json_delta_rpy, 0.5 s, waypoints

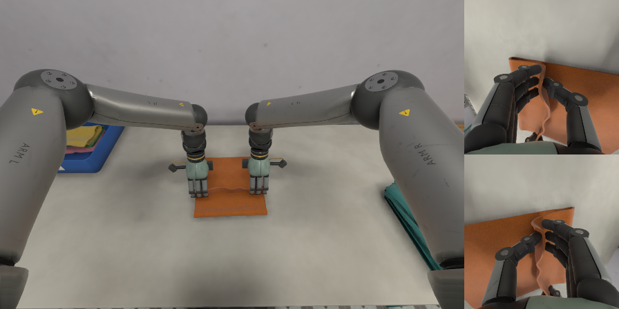R 517 -94 45, -31 -1 -95, -95 -3 31, 4, tips 0 -9 144, 23 9 146, 0 12 147, -23 9 146. L 505 118 45, -31 -1 -95, 95 4 -31, 4, tips 0 10 144, 23 -9 146, 0 -12 147, -23 -9 146. Base. Head 0 48. Camera 135 0 669, 67 0 -75, 0 -100 0

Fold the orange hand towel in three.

{"right": {"position": {"x": 8.9, "y": 0.3, "z": 1.4}, "rotation": {"roll": 0.4, "pitch": -3.6, "yaw": 0.1}, "grip": 0.10, "thumb": {"thumb_x": 0.0, "thumb_y": -8.4, "thumb_z": 0.7}, "index": {"index_x": 0.0, "index_y": 7.2, "index_z": -0.1}, "middle": {"middle_x": 0.0, "middle_y": 3.8, "middle_z": -0.8}, "ring": {"ring_x": 0.0, "ring_y": 7.3, "ring_z": -0.1}}, "left": {"position": {"x": 8.7, "y": 0.2, "z": 1.5}, "rotation": {"roll": 0.0, "pitch": -3.6, "yaw": 0.0}, "grip": 0.12, "thumb": {"thumb_x": 0.0, "thumb_y": 9.0, "thumb_z": 0.9}, "index": {"index_x": 0.0, "index_y": -8.0, "index_z": 0.1}, "middle": {"middle_x": 0.0, "middle_y": -4.7, "middle_z": -1.0}, "ring": {"ring_x": 0.0, "ring_y": -7.8, "ring_z": 0.1}}, "base": {"forward": 0.0, "left": -0.1, "turn_left": 0.0}}
